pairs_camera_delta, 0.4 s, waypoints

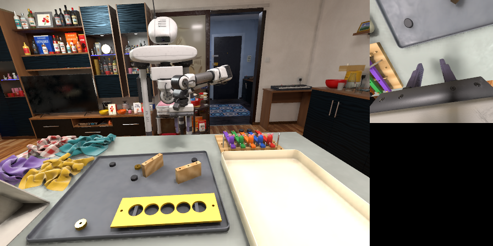R -12 31 814, 4 95 32, -100 4 0, 42. Base. Camera 411, -4 -94 -33

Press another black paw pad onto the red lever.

position x=-151 y=+25 z=-54 rotation rx=+0.0 ry=-0.3 rz=+0.2 | base forward=+0 left=+0 turn_left=+0.0
